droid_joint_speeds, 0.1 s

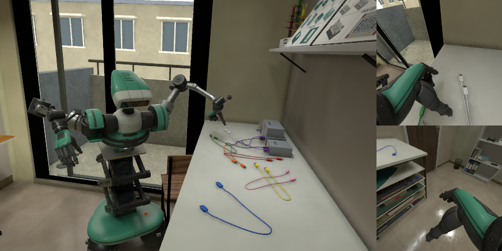R joints 84 130 -47 138 116 -48 45, 416 -337 72, 15 44 -88, 94 -34 -1, 96, tips 15 -12 123, 21 106 124, 4 106 125, -13 107 122, -28 104 102. L joints 41 145 -38 110 -75 103 -6, 246 616 92, 1 47 -88, 100 0 1, 70, tips 15 12 123, 15 -101 125, 6 -43 75, -10 -40 66, -21 -40 59. Torso joints 94. Base. Camera 1568 -481 568, -81 51 -29, 52 85 5

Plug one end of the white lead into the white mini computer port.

[-0.01, -0.01, 0.04, -0.01, 0.01, -0.02, 0.02, 0.00, 0.000, 0.000, 0.000, 0.000, 0.000, 0.000, 0.000, 0.000, 0.000, 0.000, 0.000, 0.000, 0.000, 0.000, 0.000, -0.10, -0.21, 0.09, -0.25, 0.05, 0.26, 0.29, 0.44, -0.004, -0.072, 0.001, 0.004, 0.056, 0.000, 0.000, 0.000, 0.000, 0.000, 0.000, 0.000, 0.000, 0.000, 0.000, -0.005, 0.000, 0.000, 0.00]
